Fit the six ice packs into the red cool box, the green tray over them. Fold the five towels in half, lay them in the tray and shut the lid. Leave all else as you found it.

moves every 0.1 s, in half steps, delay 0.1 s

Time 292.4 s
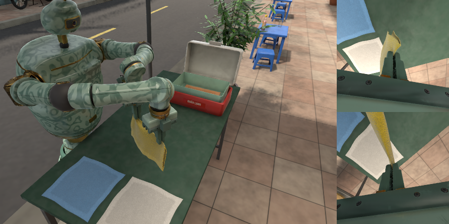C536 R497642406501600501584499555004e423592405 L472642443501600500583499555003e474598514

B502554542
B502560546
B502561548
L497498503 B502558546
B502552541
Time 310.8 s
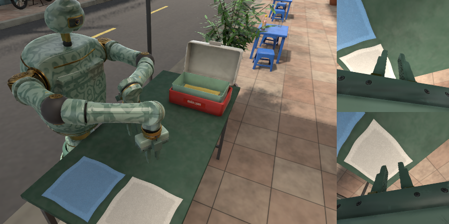C536 R484662396500600500587500550024e416602399 L463662435500600500586500550024e475611512

B498464467
B499472475
B500483484
hold
hold
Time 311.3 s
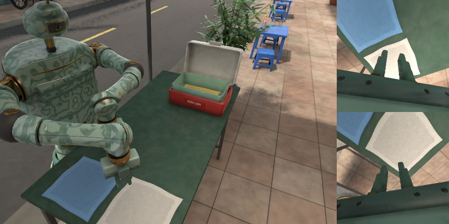C536 R464662372500600500591500541024e393602379 L447662413500600500591500542024e465611485

R500498506500502500516 L501500507500502500516 B500500500
R483504502500508500500 L493504507500508500500
R465512500500514500500 L483510508500514500500
R450516506500520500500 L477516516500520500500
R440518513500526500500 L475520523500526500500
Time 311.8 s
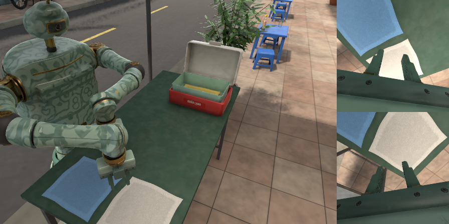C536 R460664373500600500594500535040e390602376 L445664415500600500594500535040e465612485

R427522514501532501500 L470524526500530500500
R418526512501534501500 L467526526500532500500
R413530516501534501500 L467528526500534500500
R412530520501534501500 L465530525500534500500
R410530522501534501500 L465532525500534500500
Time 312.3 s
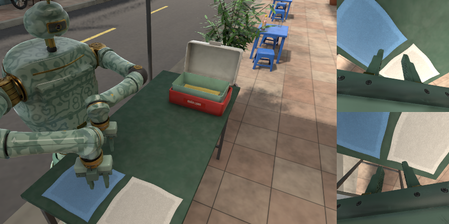C536 R440671377500600500600500506040e372605367 L437671422500600500600500506040e468617488

R410530522501534501500 L464530523500534500500
R413530525501534501500 L466530519500534500500
R416530525501532501500 L466528516500532500500
R422526525500530503500 L468526516501528499500
R431524524500526503500 L471524513501526499500
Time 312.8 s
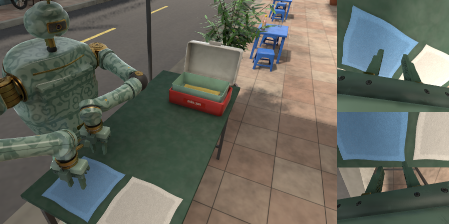C536 R417679383500600500597500476040e352610362 L428679427500600499597500476040e468625489

R443520521500522500500 L476520509500522500500e490528498
R450518517500518500500 L480516508500520500500
R459514514501516501500 L484514507500516500500
R470510512501512501500 L487512507500512500500
R484504507
